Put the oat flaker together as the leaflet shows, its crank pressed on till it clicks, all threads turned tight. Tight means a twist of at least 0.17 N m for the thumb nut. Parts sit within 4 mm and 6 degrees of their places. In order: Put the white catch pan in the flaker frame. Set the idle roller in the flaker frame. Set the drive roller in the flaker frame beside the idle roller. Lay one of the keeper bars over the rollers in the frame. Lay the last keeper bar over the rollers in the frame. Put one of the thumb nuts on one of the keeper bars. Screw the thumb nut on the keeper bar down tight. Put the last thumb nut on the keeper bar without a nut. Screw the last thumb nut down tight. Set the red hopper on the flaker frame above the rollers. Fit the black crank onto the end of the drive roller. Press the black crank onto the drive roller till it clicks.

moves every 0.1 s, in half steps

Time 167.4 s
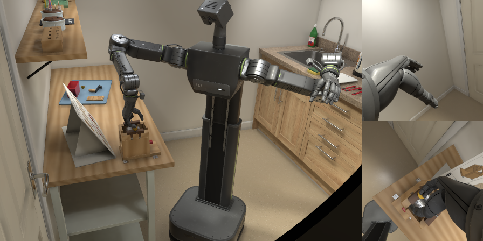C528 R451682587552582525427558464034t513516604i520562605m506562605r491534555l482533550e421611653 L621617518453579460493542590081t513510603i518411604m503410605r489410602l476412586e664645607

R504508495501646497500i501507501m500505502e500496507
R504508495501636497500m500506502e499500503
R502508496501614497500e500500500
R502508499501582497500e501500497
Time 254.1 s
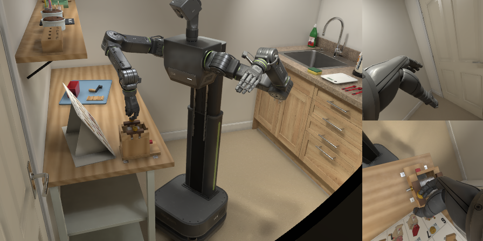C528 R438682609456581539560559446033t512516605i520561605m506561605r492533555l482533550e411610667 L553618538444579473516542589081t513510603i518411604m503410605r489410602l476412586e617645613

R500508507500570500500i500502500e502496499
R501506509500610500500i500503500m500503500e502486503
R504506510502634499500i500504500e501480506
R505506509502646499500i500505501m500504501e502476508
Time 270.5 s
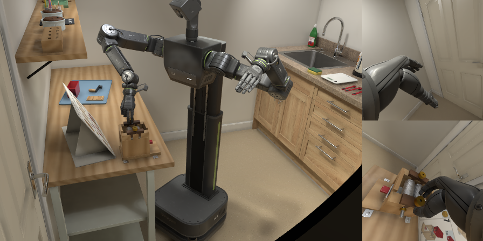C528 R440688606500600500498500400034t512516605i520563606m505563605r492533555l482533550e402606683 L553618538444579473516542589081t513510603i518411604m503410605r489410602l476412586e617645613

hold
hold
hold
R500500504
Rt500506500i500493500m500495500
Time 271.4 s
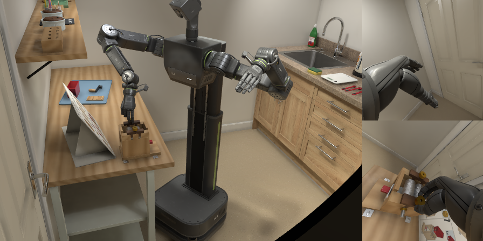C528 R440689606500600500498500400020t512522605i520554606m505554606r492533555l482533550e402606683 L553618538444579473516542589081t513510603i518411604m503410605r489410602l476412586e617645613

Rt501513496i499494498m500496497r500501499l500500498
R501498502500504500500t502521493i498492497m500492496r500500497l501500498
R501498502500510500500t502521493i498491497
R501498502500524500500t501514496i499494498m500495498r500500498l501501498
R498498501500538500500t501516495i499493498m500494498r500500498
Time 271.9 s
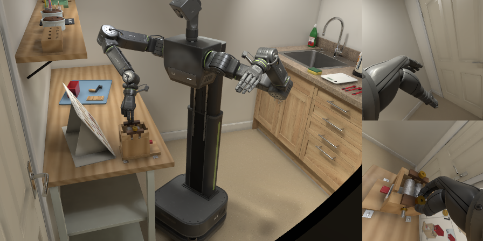C528 R440689607500600500494500400017t512524604i520553605m505554604r492534552l483533548e402607682 L553618538444579473516542589081t513510603i518411604m503410605r489410602l476412586e617645613

R498498501500552500500t502514496i499495498m500495498r500500498l500500498
R499498503500562500500t503515496i499494499m499494498r500500498l500500498
R499498503500568500500t504517495i499494498m499493497r500500498e520512460
R499498503500572500500t505519494i499493498m499491497r500500498l500500498
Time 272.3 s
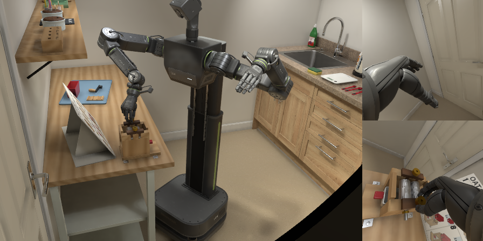C528 R440689606500600500464501407017t510524604i520552605m505555605r492534550l482533545e403610678 L553618538444579473516542589081t513510603i518411604m503410605r489410602l476412586e617645613

R499498503498568501500t505517495i499494498m500492497r500501498
R499498503498560501500t506519494i499493498m500491496l500501498e526504458
R499498503498548501500m500490496
R499498503500532500500t508519493r499501499e523490472
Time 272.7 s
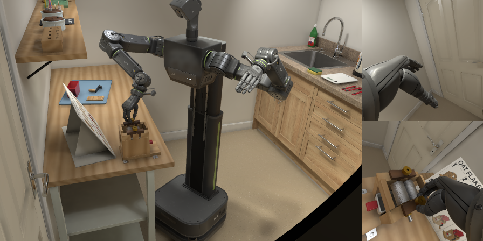C528 R440689606500600500435500424016t508525604i521552605m505554605r492535548l482534543e407610672 L553618538444579473516542589081t513510603i518411604m503410605r489410602l476412586e617645613

R499498503500520500500i497493497l500501499
Rt509519494
Rt505510498i499496499m500495498
R498498504t499500500i501500500m500499500r501500500l500499501
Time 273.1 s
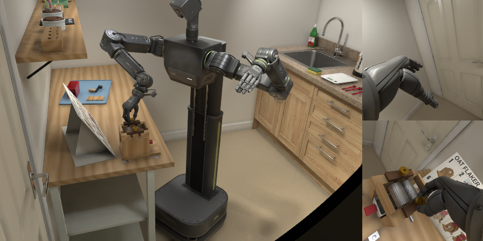C528 R440689606500600500428500430016t508524604i521552605m505555605r491535547l482535543e408609670 L553618538444579473516542589081t513510603i518411604m503410605r489410602l476412586e617645613

Rt500499500i501501500m500501500
Rt500499500i500502500m500502500
Rt501499500i500502500m500502500
Rt501498500i500502500m500503500
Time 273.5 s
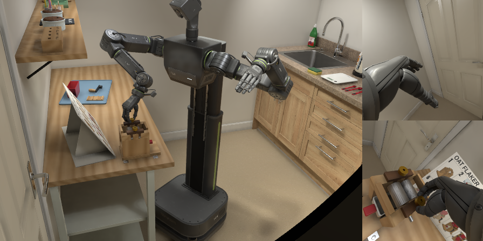C528 R440689606500600500428500430021t508522604i522555605m506557605r492535548l482534544e408609670 L553618538444579473516542589081t513510603i518411604m503410605r489410602l476412586e617645613

Rt502493500i499508500m500506500r499499503l500500501
Rt503494500l500500503
Rt503496500l500499502
Ri499502500r500499505l501498503
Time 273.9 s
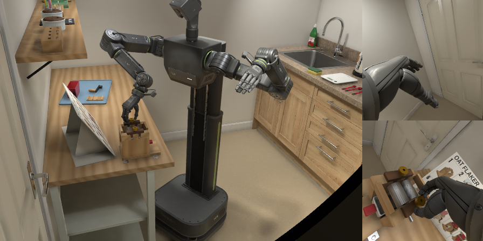C528 R440689606500600500428500430033t511516604i521562605m506562605r491534551l481533546e408609670 L553618538444579473516542589081t513510603i518411604m503410605r489410602l476412586e617645613

Rt502500500l501499503
Rl501499502
Rl500500501
Rr500500501l500500501
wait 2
R499498503500490500500l500500501
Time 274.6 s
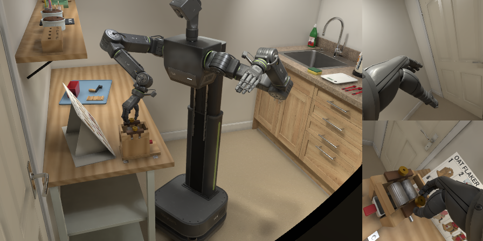C528 R440689606500600500428500430034t512516604i520562605m506562605r492533555l482532549e408609670 L553618538444579473516542589081t513510603i518411604m503410605r489410602l476412586e617645613

R499498503500474500500
R499498503500448500500e481490533
R499500503500422500500
R499500503500406500500e471486556
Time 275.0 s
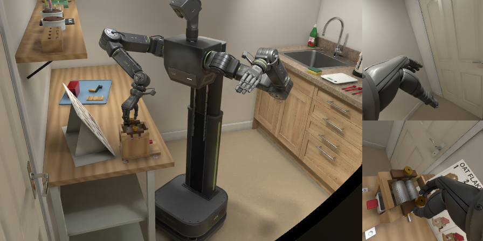C528 R440689606500600501446500416034t512516604i520562605m506562605r492533555l482532550e406608674 L553618538444579473516542589081t513510603i518411604m503410605r489410602l476412586e617645613

R500498504500400500500t500502500i500498500m500498500
R499496503497416499500t500508500i500493500m500492500
R499496503497438499500t500504500i500496500m500496500
R499498503497464499500t500506499m500497499
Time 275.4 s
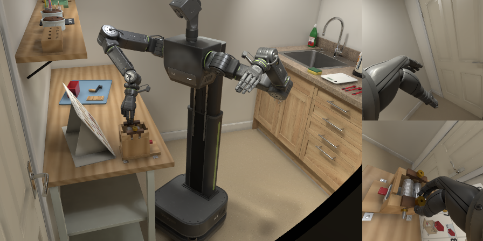C528 R440689606500600500490500400024t513521604i520557605m506557605r492533555l482532550e402606681 L553618538444579473516542589081t513510603i518411604m503410605r489410602l476412586e617645613

R499498503t501512497i499495499m499495498r500500498l501501498
Rt502519494i499492498m499492497
Rt502518495i499492498r500500497
R500498500500506500500t502518494i499493498m500493498l500500498e494514501
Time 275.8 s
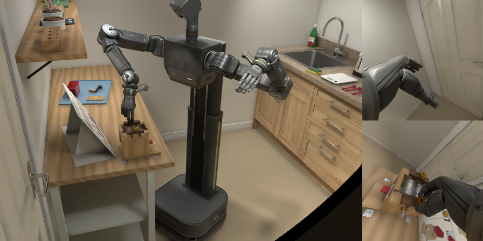C528 R440689607500600500498500400018t513524603i520555604m505554604r492533553l483533548e402606683 L553618538444579473516542589081t513510603i518411604m503410605r489410602l476412586e617645613

R500498500500516500500t502518494i499492498r500500498e493522500
R500498500500532500500t502519494m500493498r500500498l500500498
R498498501500548500500r500500498l500500498
R500498500500560500500r500500498
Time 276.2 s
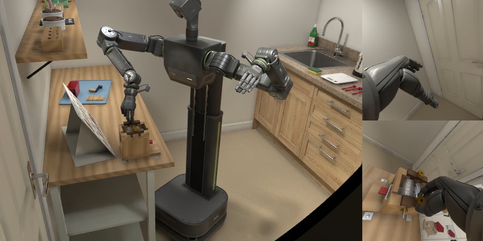C528 R440689607500600500485500401017t511524604i520554604m505554604r492533551l482533546e401609682 L553618538444579473516542589081t513510603i518411604m503410605r489410602l476412586e617645613

R498498501500568500500r500500498l500501498e514512466
R498500501500570500500
R498498501498572501500t507519494i499494498r500501498e529494452
R499498503498566501500
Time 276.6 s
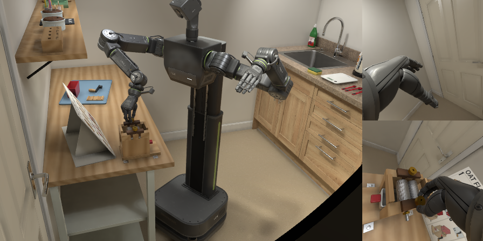C528 R440689607500600501451501413017t508524604i520553604m505554604r492533549l482534544e404611676 L553618538444579473516542589081t513510603i518411604m503410605r489410602l476412586e617645613

R499498503498558501500t510520494m500492497l500501499
R499498503500542500500e523492469
R498498501500528500500e522486475
Rm499490496r500501499
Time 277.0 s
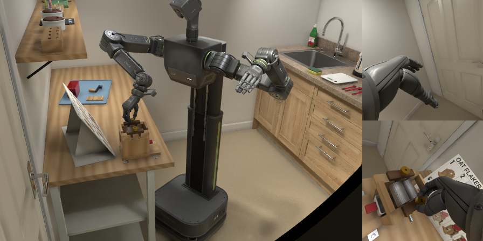C528 R441689606501600500431501428016t509525604i521553604m505555605r492534548l482535543e408610671 L553618538444579473516542589081t513510603i518411604m503410605r489410602l476412586e617645613

Rt507514496i498496499m499493497r500501500
Rt502505499i499499500m500498499
Rt500499500i500501500m501501500r500499500
R498500504t500499500i500501500m501502500r500499500
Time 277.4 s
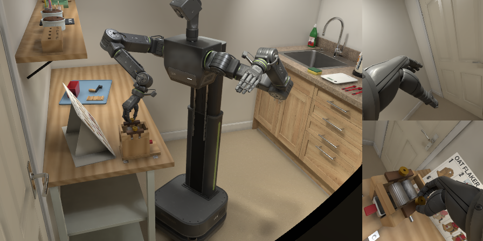C528 R440689606500600500429500430019t509523604i520554605m505555605r492535548l482535543e409609670 L553618538444579473516542589081t513510603i518411604m503410605r489410602l476412586e617645613

Rt501499500i500502500m500502500
Rt501499500i500502500m500503500
Rt501495500i500506500m500506500r500500501l500500501
Rt502493500i500506500r500500503
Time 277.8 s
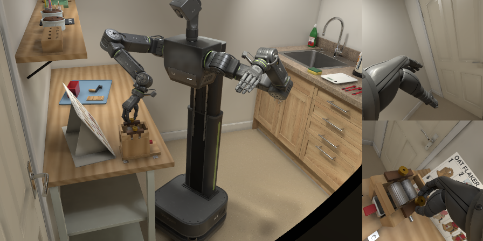C528 R440689606500600500428500430027t510519604i520558605m505560605r492534548l482535543e409609670 L553618538444579473516542589081t513510603i518411604m503410605r489410602l476412586e617645613

Rt502495500r500500506l500498504
Rt502498500i500503500l500499503
Rl501498504
Ri499501501r500500503l501499503
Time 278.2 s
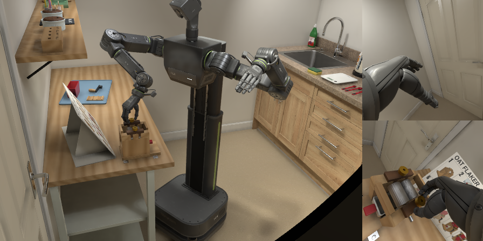C528 R440689606500600500428500430034t512516604i520562605m506562605r492534554l482533548e409609670 L553618538444579473516542589081t513510603i518411604m503410605r489410602l476412586e617645613

Rl501499503
Rt501500500
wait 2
R499486503
R499474503e508468505
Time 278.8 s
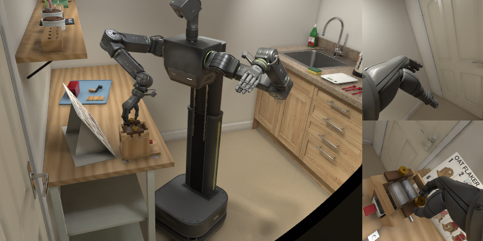C528 R440688606500600500428500430034t513516604i520562606m506562605r492534556l482532550e409609670 L553618538444579473516542589081t513510603i518411604m503410605r489410602l476412586e617645613

R491462505499502498500e509456511
R480460510497502495500t500497501i500503500m500503501e500454526
R451466523493504488500t500491501i500509500m500509501e473474559
R421474539488508481500t500486500i500514500m500514500e447492596
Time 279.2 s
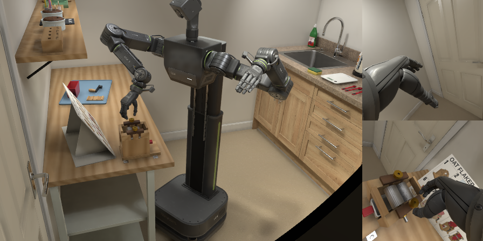C528 R438683607503600499428501431040t512513605i520566606m506566606r492534556l482532550e408602674 L553618538444579473516542589081t513510603i518411604m503410605r489410602l476412586e617645613

R391484563485512479500t500483500i500517500m500517500e429510636
R375492584484514477500t500487500i500513500m500513500e422536668
R375500603483514480500e431558688
R381508616483516484500e447580700
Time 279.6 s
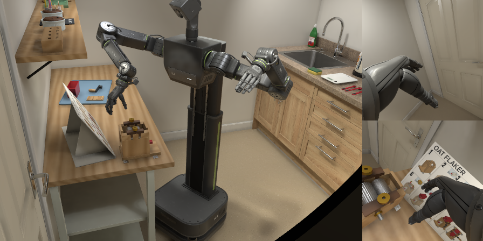C528 R420681618514598490424504436075t512496605i520584606m506583606r492534556l482532550e397606698 L553618538444579473516542589081t513510603i518411604m503410605r489410602l476412586e617645613

R388514623485516491500e470582702
R392518630487516494500e496586702
R397520634489516497500
R404522637491518501500
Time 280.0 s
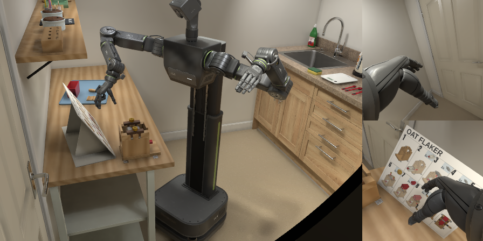C528 R403683637518596480419503442075t512495605i520584606m506583606r492534556l482532550e394619730 L553618538444579473516542589081t513510603i518411604m503410605r489410602l476412586e617645613

R410522640492518502500
R414524642494518506500
R417524643497516507500
R418524645501516509500e590546628
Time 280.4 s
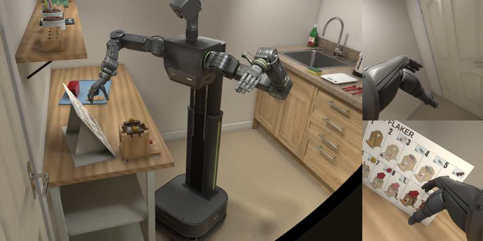C528 R388687659514596475414499450075t512495605i520584606m506583606r492534556l482532550e404630757 L553617538444579473516542589081t513510603i518411604m503410605r489410602l476412586e617645613

R420524645502516511500
R420522645504516510500
R423522646505516511500
R425522645507516512500e582516565
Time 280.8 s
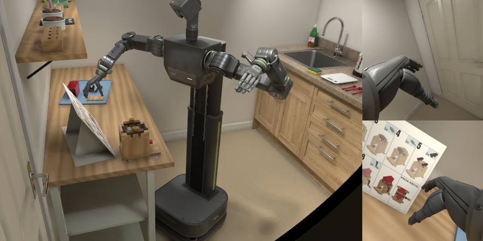C528 R375691682507597475410495457075t512495605i520584606m506583606r492534556l482532550e419635773 L553617538444579473516542589081t513510603i518411604m503410605r489410602l476412586e617645613

R425520645510518513500e576514554
R425520645512518512500
R422518644514518510500
R421516643515516512500
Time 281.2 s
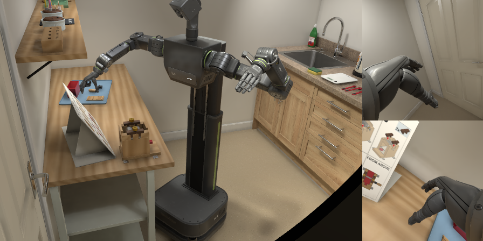C528 R363694705499598480407492465075t512495605i520584606m506583606r492534556l482532550e430636780 L553617539444579473516542589081t513510603i518411604m503410605r489410602l476412586e617645613

R418514642518516510500e527490516
R417512640520518509500e511492507
R414510638521518508500e497492499
R411508635523518507500e483492492
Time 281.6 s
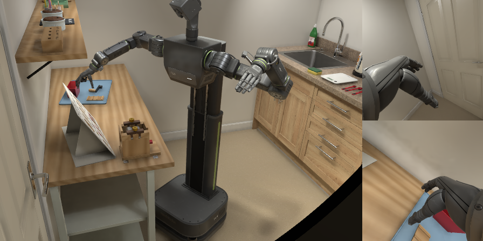C528 R350696728493599490404490473075t512495605i520584606m506583606r492534556l482532550e433635782 L553617539444579473516542589081t513510603i518411604m503410605r489410602l476412586e617645613

R405506632526518505500e472490485
R399504626529520501500e455490473
R393504620531520497500
R388506611532520494500
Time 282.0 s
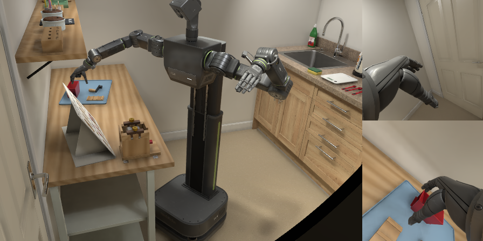C528 R335697749492600505402493481075t512495605i520584606m506583606r492534556l482532550e427633779 L553617539444579473516542589081t513510603i518411604m503410605r489410602l476412586e617645613

R395518593528518492500
R409528573524514493500
R438534548517510494500
R463532528
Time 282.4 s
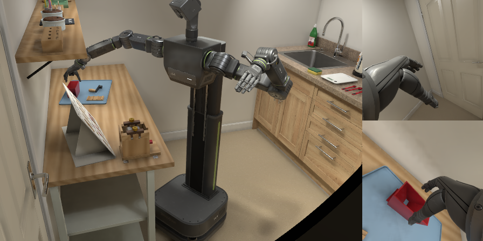C528 R320701763498598518401500489075t512495605i520584606m506583606r492534556l482532550e413632768 L553617539444579473516542589081t513510603i518411604m503410605r489410602l476412586e617645613

R484522512
hold
hold
hold
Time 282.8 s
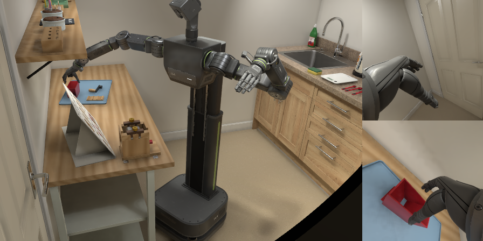C528 R318704765498598521400500490075t512495605i520584606m506583606r492534556l482532550e410632764 L553617539444579473516542589081t513510603i518411604m503410605r489410602l476412586e617645613

hold
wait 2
R503500498
hold
R503500498
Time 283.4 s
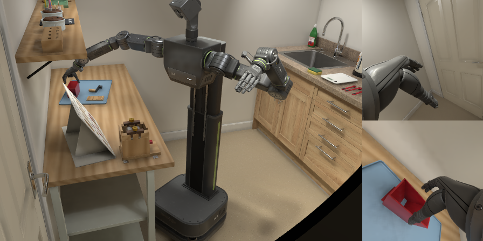C528 R318704764498598521400500490075t512495605i520584606m506583606r492534556l482532550e410632764 L553617539445579473516542589081t513510603i518411604m503410605r489410602l476412586e617645613

hold
hold
R502498499
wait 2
R501506502
R500516504
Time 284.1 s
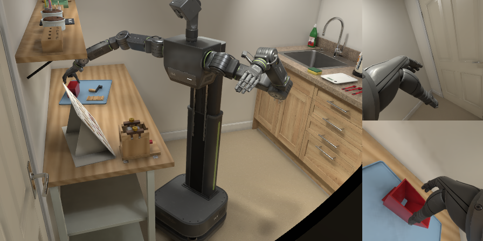C528 R318705764498598521400500490075t512495605i520584606m506583606r492534556l482532550e410632764 L553617539445579473516542589081t513510603i518411604m503410605r489410602l476412586e617645613

R497528507
R498536508m500499500
R498536508t500503500i500497500m500496500
R500532507
